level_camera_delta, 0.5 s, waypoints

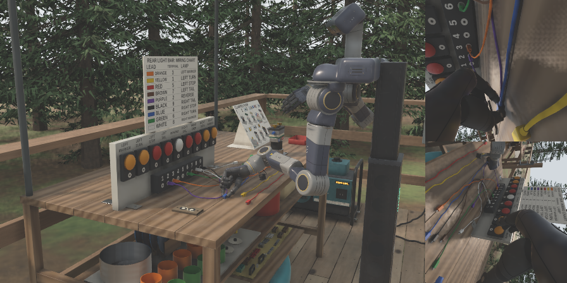R 408 267 2144, -63 71 32, -46 0 -89, 96, tips 15 -12 123, 21 106 124, 4 106 125, -13 107 122, -28 104 102. L 57 543 1580, -36 61 -70, 89 0 -46, 0, tips 15 -36 124, 16 -58 126, 7 -44 70, -10 -40 62, -21 -39 56. Base. Camera 556, 0 20 98, 100 0 0

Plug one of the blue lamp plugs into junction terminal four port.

R499500499500500499500t500500500i500500500r500500500 L501491499500500500499t501485495i502515495m500500496r500500496l500500497 B500499500
